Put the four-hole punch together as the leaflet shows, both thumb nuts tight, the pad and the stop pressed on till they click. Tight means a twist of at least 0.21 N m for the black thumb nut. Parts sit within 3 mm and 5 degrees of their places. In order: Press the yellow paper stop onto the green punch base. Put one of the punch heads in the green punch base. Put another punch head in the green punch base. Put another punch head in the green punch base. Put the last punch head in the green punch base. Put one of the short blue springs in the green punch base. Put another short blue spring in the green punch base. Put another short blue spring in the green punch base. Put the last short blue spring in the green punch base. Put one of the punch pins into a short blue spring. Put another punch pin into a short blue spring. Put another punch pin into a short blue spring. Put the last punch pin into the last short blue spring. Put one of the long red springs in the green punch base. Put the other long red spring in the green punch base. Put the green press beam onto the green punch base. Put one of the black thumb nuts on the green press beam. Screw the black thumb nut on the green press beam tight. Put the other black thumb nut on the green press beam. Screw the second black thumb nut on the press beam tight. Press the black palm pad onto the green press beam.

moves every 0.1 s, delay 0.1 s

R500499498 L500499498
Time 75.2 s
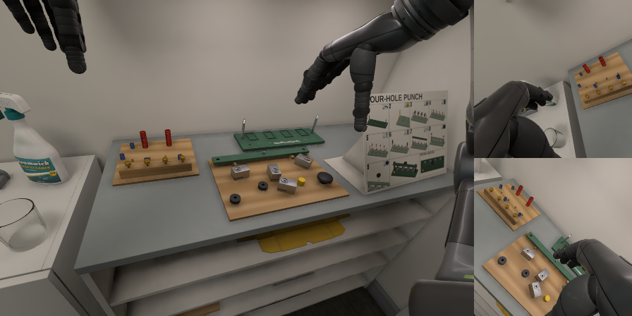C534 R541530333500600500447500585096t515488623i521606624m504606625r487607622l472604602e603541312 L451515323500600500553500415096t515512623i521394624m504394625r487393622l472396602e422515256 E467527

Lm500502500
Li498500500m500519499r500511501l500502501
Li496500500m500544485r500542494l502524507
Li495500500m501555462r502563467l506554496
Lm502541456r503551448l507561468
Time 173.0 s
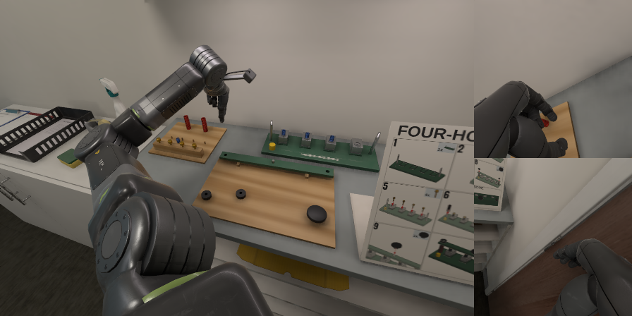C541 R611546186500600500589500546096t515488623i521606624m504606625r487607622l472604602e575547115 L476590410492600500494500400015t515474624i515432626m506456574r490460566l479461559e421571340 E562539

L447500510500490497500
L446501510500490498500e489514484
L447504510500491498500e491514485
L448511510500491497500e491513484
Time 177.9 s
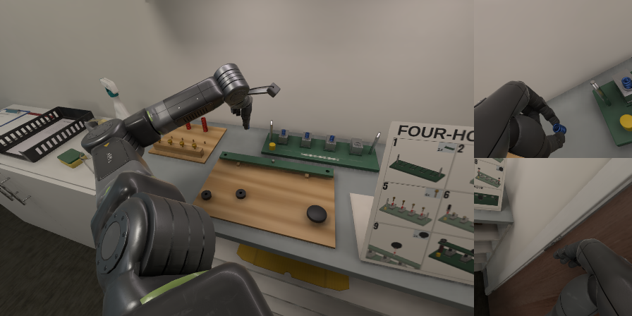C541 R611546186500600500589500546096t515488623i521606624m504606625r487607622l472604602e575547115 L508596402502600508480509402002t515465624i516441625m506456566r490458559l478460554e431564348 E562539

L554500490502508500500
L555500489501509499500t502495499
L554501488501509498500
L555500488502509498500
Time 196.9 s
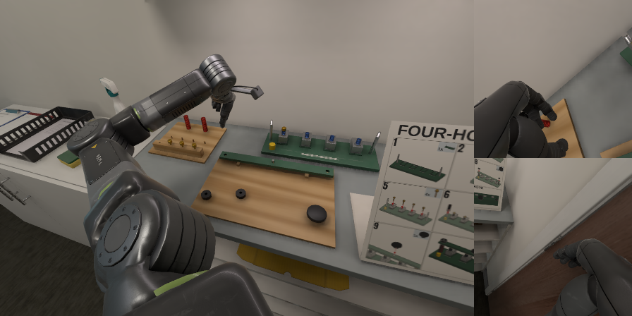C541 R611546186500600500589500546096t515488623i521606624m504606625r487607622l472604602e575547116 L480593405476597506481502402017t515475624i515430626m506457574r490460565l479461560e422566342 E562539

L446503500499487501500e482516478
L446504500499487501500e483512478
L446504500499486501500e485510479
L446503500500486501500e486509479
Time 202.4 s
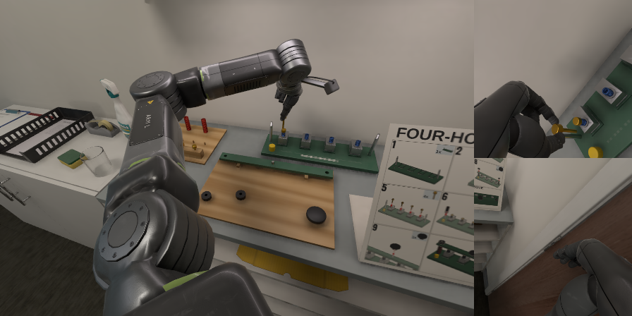C541 R612547186500600500589500546096t515488623i521606624m504606625r487607622l472604602e575547115 L536588400477597512451499413003t515466624i516440625m506455563r490458556l478458551e455549359 E562539

L548501498500508500500
L533507499
L517513499
L505510499
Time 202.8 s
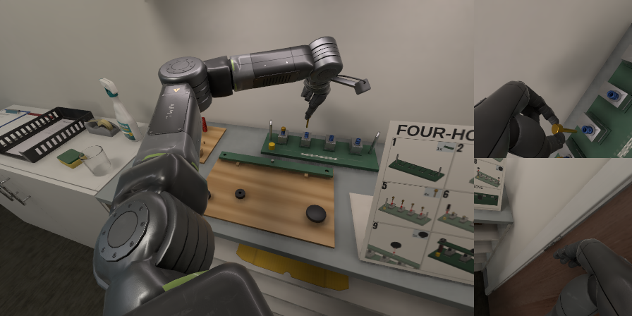C541 R611546186500600500589500546096t515488623i521606624m504606625r487607622l472604602e575547116 L553590399478597514443499418003t515466624i516440625m506455563r490458556l478458551e471544361 E562539

hold
L499499500501501499500
hold
hold
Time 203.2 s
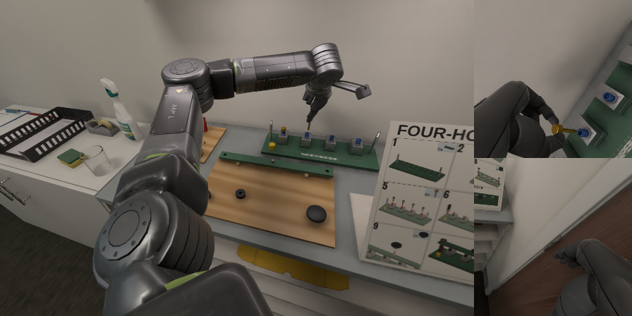C541 R611546186500600500589500546096t515488623i521606624m504606625r487607622l472604602e575547116 L554591399479597515442500418003t515466624i516440625m506455563r490458556l478458551e471544361 E562539

hold
hold
L498499499
hold
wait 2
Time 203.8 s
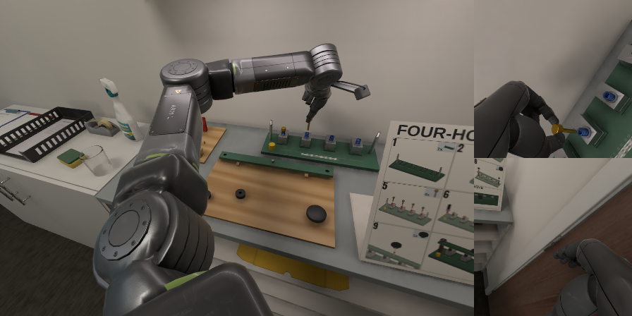C541 R611546186500600500589500546096t515488623i521606624m504606625r487607622l472604602e575547116 L553591399479597515442500418003t515466624i516440625m506455563r490458556l478458551e471544361 E562539

L499500500
L498502499501500499500
L498504499
L499504499501500499500
L499503500
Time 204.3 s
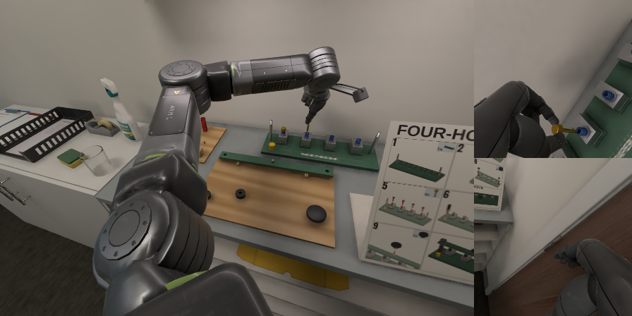C541 R611546186500600500589500546096t515488623i521606624m504606625r487607622l472604602e575547116 L553592399480597516442501418003t515466624i516440625m506455563r490458556l478458551e470545361 E562539

L499502500
L500501499
L501501499
L500501500
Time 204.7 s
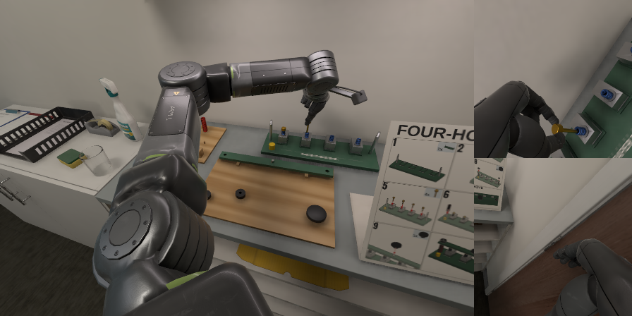C541 R611546186500600500589500546096t515488623i521606624m504606625r487607622l472604602e575547115 L553594399481597516442502418003t515466624i516440625m506455563r490458556l478458551e469546361 E562539

L500502500
L500502500
L500503499t502490497i501508498r499499500
L500504499
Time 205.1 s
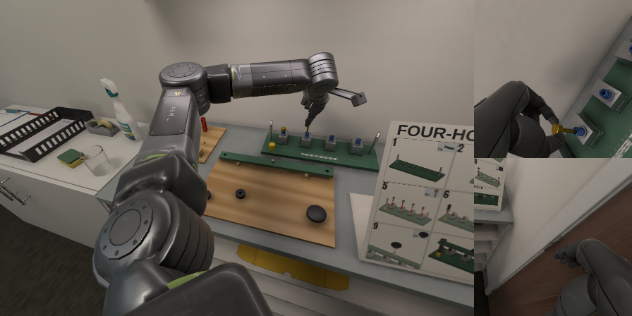C541 R611546186500600500589500546096t515488623i521606624m504606625r487607622l472604602e575547116 L553595399481597516442502418003t515466624i516440625m506455563r490457556l478458551e469546361 E562539

L500505500
L500505500
L499505500
L499504499
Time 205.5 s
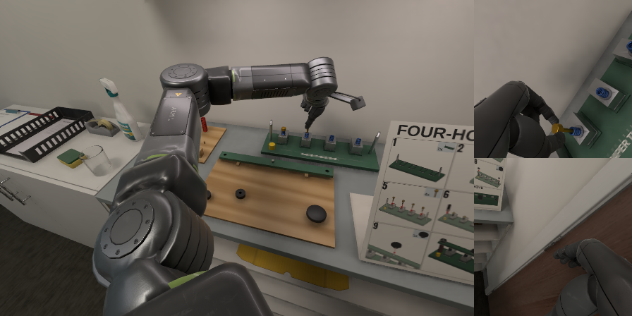C541 R611546186500600500589500546096t515488623i521606624m504606625r487607622l472604602e575547116 L553597399480597516442502418003t515465624i515439625m506455563r490457556l478458551e469547361 E562539

L500504499
L500504500
L500505500
L500499500
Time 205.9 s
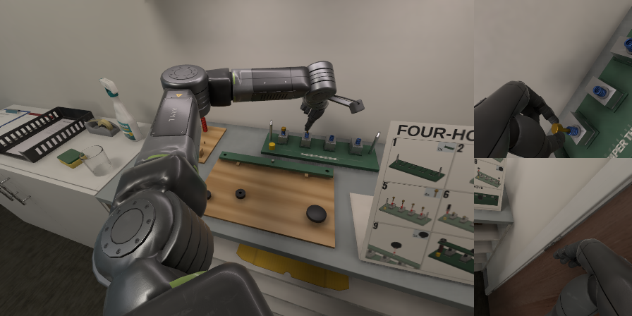C541 R611546186500600500589500546096t515488623i521606624m504606625r487607622l472604602e575547116 L553599399481597516442502418003t515465624i515439625m506455563r490457556l478458551e469547361 E562539

L499497500
hold
hold
hold
Lt500492498i502510497
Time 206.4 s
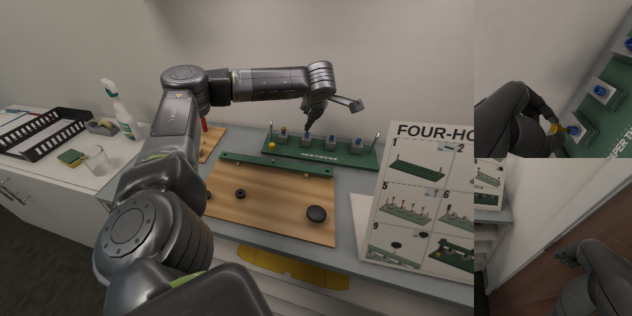C541 R611546186500600500589500546096t515488623i521606624m504606625r487607622l472604602e575547115 L553599399481597516442502418003t516465624i515439625m506455563r490457556l478458551e469547361 E562539

hold
L500500500
L500501500
L500503499
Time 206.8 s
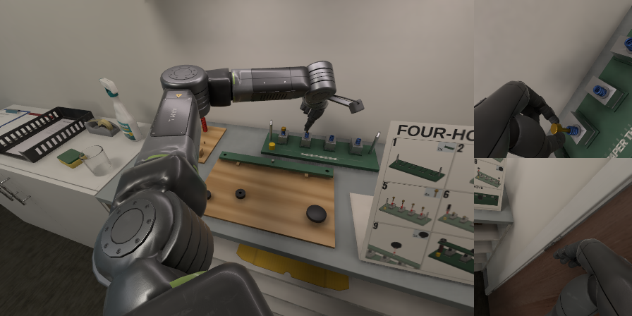C541 R611546186500600500589500546096t515488623i521606624m504606625r487607622l472604602e575547116 L553599399481597516442502418003t515466624i516440625m506455563r490457556l478458551e469547361 E562539

L500504499
L500505500
L499505500500499500500
L499504499
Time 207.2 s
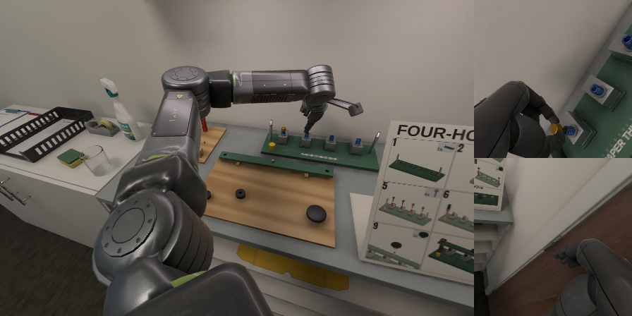C541 R611546186500600500589500546096t515488623i521606624m504606625r487607622l472604602e575547116 L553601399480597516443502418003t515466624i516440625m506455563r490457556l478458551e469548361 E562539

L500504499
L500504500
L499503500
hold
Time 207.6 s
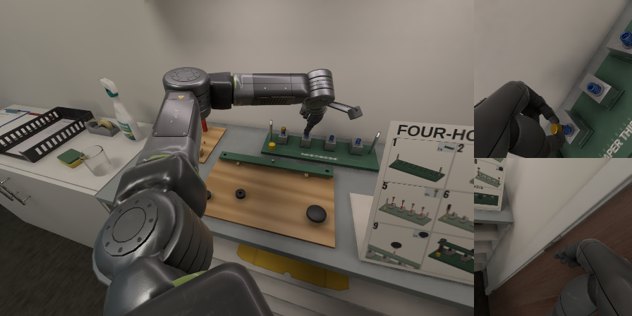C541 R611546186500600500589500546096t515488623i521606624m504606625r487607622l472604602e575547116 L553603399480597516443502418003t515466624i516440625m506455563r490457556l478458551e470549361 E562539

hold
L500500500
hold
L500499499t500494498i500505498
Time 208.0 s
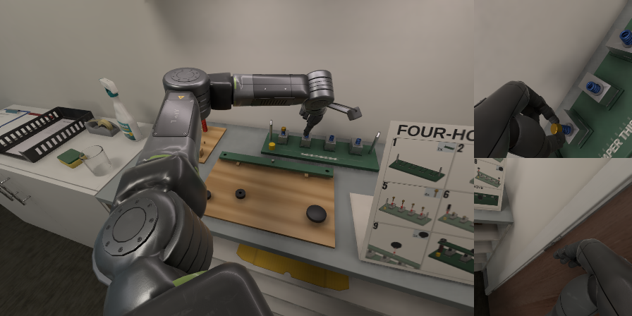C541 R611546186500600500589500546096t515488623i521606624m504606625r487607622l472604602e575547116 L553604399480597516443502418003t515466624i516440625m506455563r490457556l478458551e470549361 E562539

L500498499t500499500i500501500
Lt500501500i500499500
Lt500502500i500499500
Lt500502500i500498500
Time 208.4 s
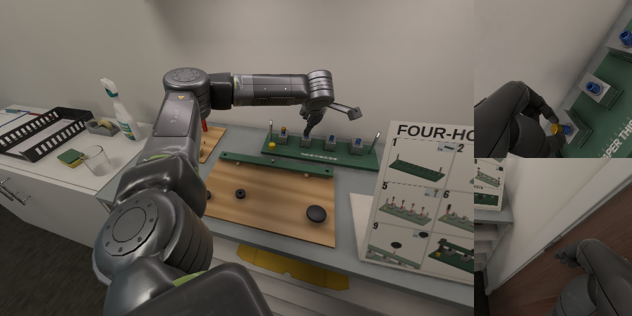C541 R611546186500600500589500546096t515488623i521606624m504606625r487607622l472604602e575547116 L553604398480597516443502418006t515467624i516438626m506455563r490457556l478458551e470549361 E562539

L500498500t500503500i500498500
L500496500t500506500i500495500m500501503r500502502l500501502
L499490500t500505500m500500504r500502504l500501503
L495483500i499498500m500502507r500502507l501502506
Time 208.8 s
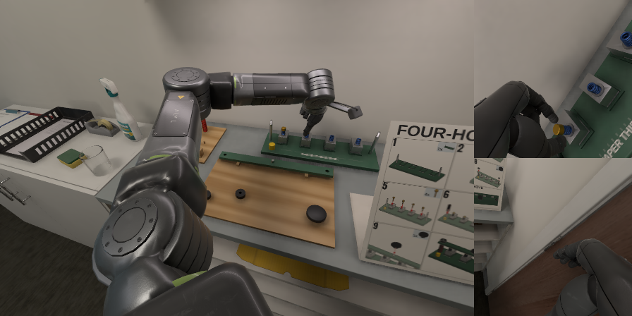C541 R611546186500600500589500546096t515488623i521606624m504606625r487607622l472604602e575547115 L553602399480597516443502418013t515472624i516434626m506456565r490458558l478459552e470548361 E562539

L486476500t500503500i499497500m500501507l501501503
L474475500500498500500m500500506r500500502
L459484500500495501500r500500502l500500502
L450494500500493501500m500500502r500500502
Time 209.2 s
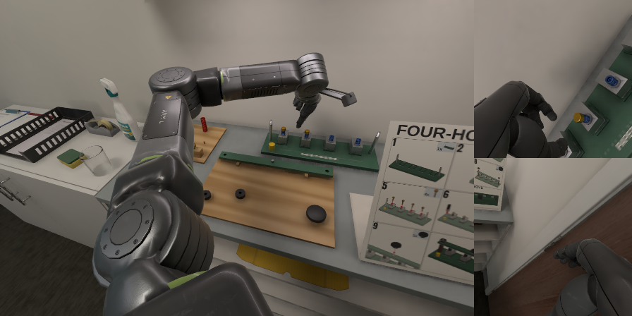C541 R611546186500600500589500546096t515488623i521606624m504606625r487607622l472604602e575547116 L542593399480597516446502416016t515475624i515430626m506457572r490459563l478460556e460549360 E562539

L447498501500493500500m500500502
L447499501499492500500r500500502l500500502
L447499501499492501500
L447500500499492501500
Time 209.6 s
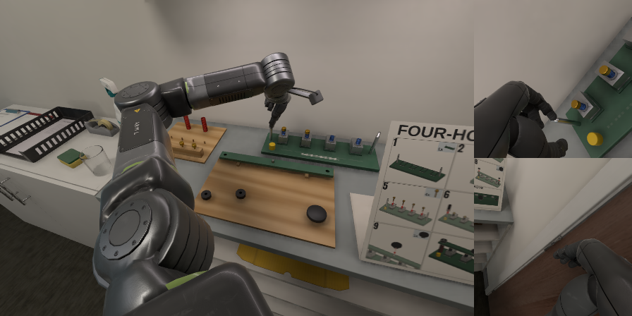C541 R611546186500600500589500546096t515488623i521606624m504606625r487607622l472604602e575547115 L518593399478597513456502410017t515475624i515430626m507457574r490459565l478460559e441554354 E562539

L448499500500492501500l501501501
L446500501500492501500e466519478
L447500501499492500500e469520477
L448500501499492500500e471519476
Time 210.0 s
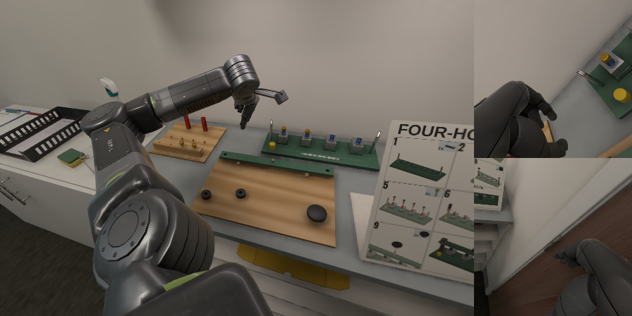C541 R611545185500600500589500546096t515488623i521606624m504606625r487607622l472604602e575547116 L495592399477597509467501406017t515475624i515430626m507457574r490459566l479461560e425562345 E562539

L449499501500492501500e473516475
L448500501500492501500e477517475
L448499501499492501500
L447500501499491501500
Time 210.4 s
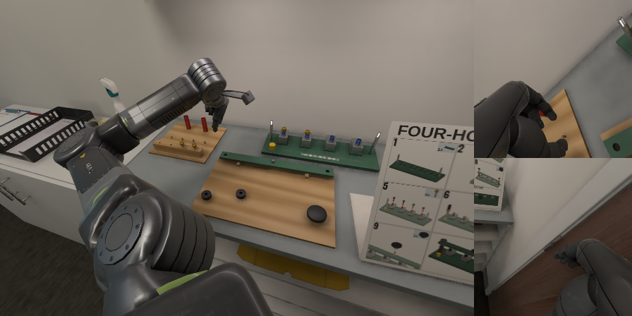C541 R611546186500600500589500546096t515488623i521606624m504606625r487607622l472604602e576547116 L472593400475597506479501402017t515475624i515430626m507457574r490459566l479461560e415569334 E562539

L448499501500492501500
L450502501500493500500e485512475
L454510501500494500500
L464516501500496501500
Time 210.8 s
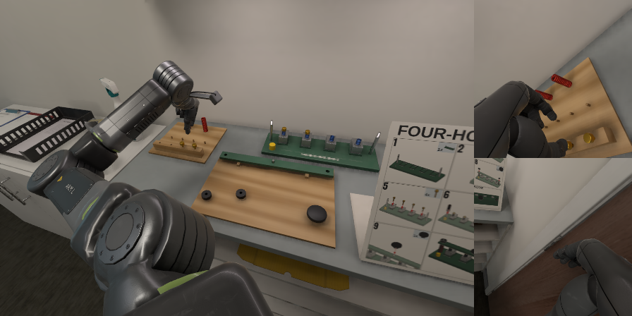C541 R612546186500600500589500546096t515488623i521606624m504606625r487607622l472604602e576547116 L450595401475597503490500401017t515475624i515430626m507457574r490459566l479461560e407575322 E562539

L480519501500498501500
L493517500
L499509500
hold
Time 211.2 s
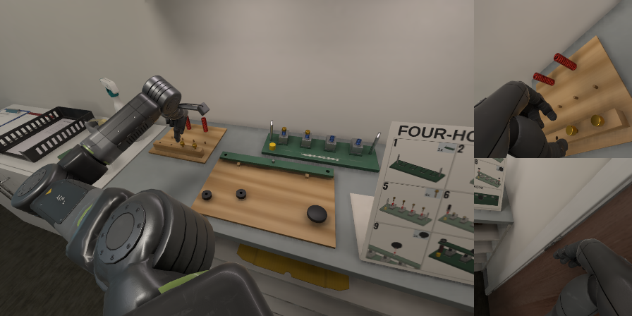C541 R612546186500600500589500546096t515488623i521606624m504606625r487607622l472604602e576547116 L444602401474597502492500400017t515475624i515430626m507457574r490459566l479461560e405576318 E562539

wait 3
L502499500
L503499500
hold
hold
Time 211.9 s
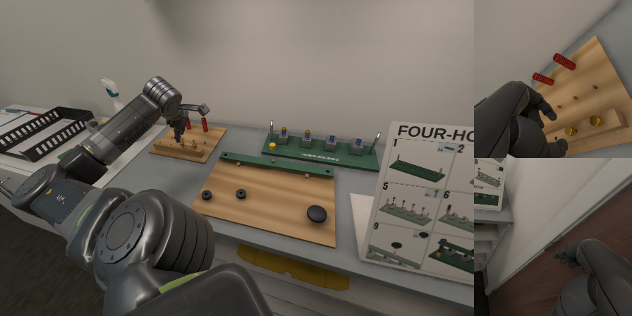C541 R612546186500600500589500546096t515488623i521606624m504606625r487607622l472604602e576547116 L444602401474597502491500400017t515475624i515430626m507457574r490459566l479461560e405576318 E562539

hold
L501506501
L501513501e501506498
L500515501
L501513500t500497500i500504500
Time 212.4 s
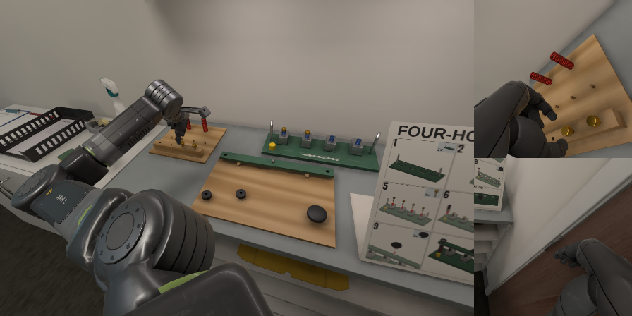C541 R612546186500600500589500546096t515488623i521606624m504606625r487607622l472604602e576547116 L444604401474597502491500400017t515475624i515430626m507457574r490459566l479461560e405577318 E562539

L501508500t500491500i500509500
L501504500499500500500t500498500i500504500
Lt501493498i501507498m500500499r500500499l500500499
L501500500500500500500t500497500i501505500m499500500r500501500l500500499
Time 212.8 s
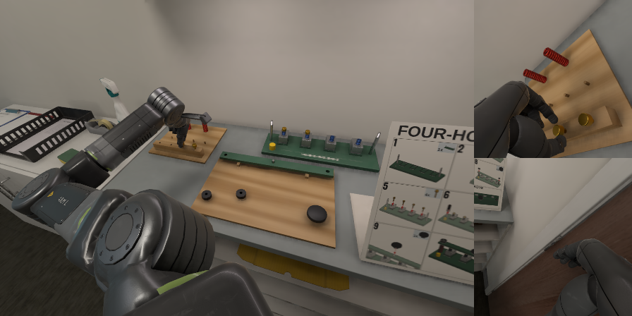C541 R612546186500600500589500546096t515488623i521606624m504606625r487607622l472604602e576547116 L444609401474597502492500400008t515470625i515436626m507457574r490459566l479461560e405578317 E562539

L501499500l501500500
Lt500502500i500498500m500500501
Lt500498499i500502498m500500499r500500499l500500499
Lt501493497i501506497m500500497r500500497l500500497
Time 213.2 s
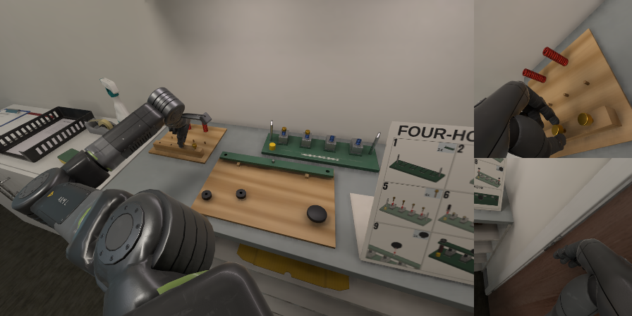C541 R612546186500600500589500546096t515488623i521606624m504606625r487607622l472604602e576547116 L444609401474597502492500400006t515469624i516439625m506457574r490460566l479461559e405578317 E562539

Lt501490498i501510498
Lm500500497r500500497l501499497
Lm500500497r500500497
Lm500500497l501499498
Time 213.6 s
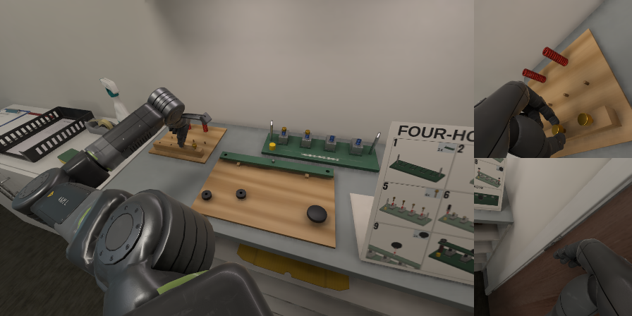C541 R612546186500600500589500546096t515488623i521606624m504606625r487607622l472604602e576547116 L444609401474597502492500400003t515467624i516441625m506457571r490460562l479461556e405578317 E562539

Li501508497m500500497r500500497l500500498
Lm500500497l500500498
Lm500500497r500499497l500500498
L501498500
L501491500t500491497m500500497r500499498l500499498
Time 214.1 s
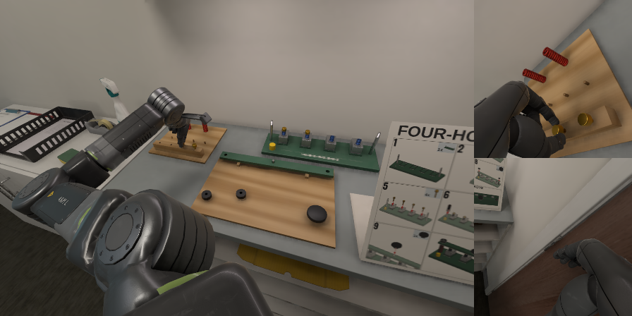C541 R612546186500600500589500546096t515488623i521606624m504606625r487607622l472604602e576547116 L444609401474597502492500400003t515467624i516441625m506456566r490460559l479460553e405578317 E562539

L501482500
L502473500
L506468500m500499499r500499499l500499499e505496511
L521468499500501500500
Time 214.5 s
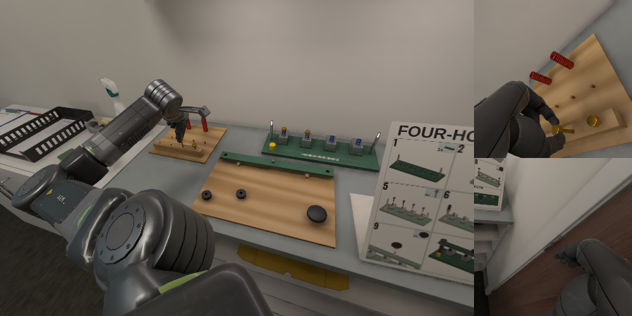C541 R612546186500600500589500546096t515488623i521606624m504606625r487607622l472604602e576547116 L444600401475597502492500400003t515467624i516441625m506456564r490459557l478459551e406576320 E562539

L537471498500502500500
L548481497500504501500r499498499
L553492497500506501500
L554497496499507500500e520489527
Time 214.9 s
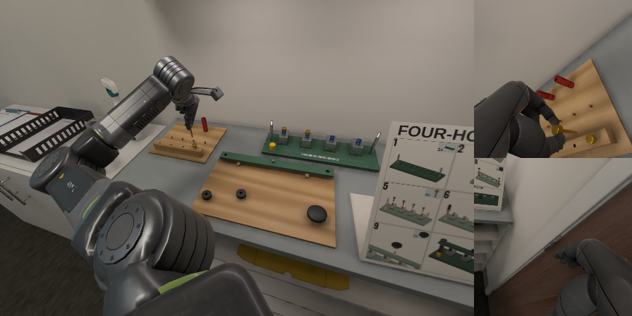C541 R612546186500600500589500546096t515488623i521606624m504606625r487607622l472604602e576547116 L458590400475597503488500401004t515467624i516441625m506455563r490458556l478458551e410571328 E562539

L555497496499507500500e523489528
L555497497500507500500e524487527
L554497497500507499500
L555497496500507499500
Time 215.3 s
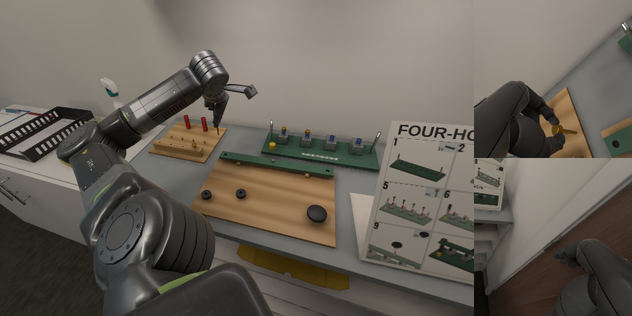C541 R611545186500600500589500546096t515488623i521606624m504606625r487607622l472604602e575547116 L484589398475597506476500403004t515467624i516441625m506455563r490457556l478458551e423564343 E562539

L555498496500507500500
L555497497500507500500
L554497497500507500500
L554497496500507500500
